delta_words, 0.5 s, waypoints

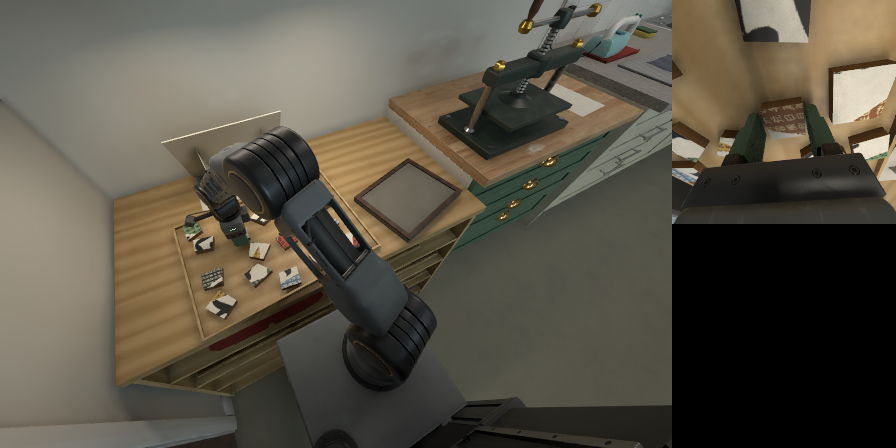R -289 639 428, 0 100 0, -41 0 91, 51. Base. Head -27 54. Camera 666, 0 81 59, 100 0 0

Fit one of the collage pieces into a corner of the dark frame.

R down 1 tipaway 0 close 9 B500500500
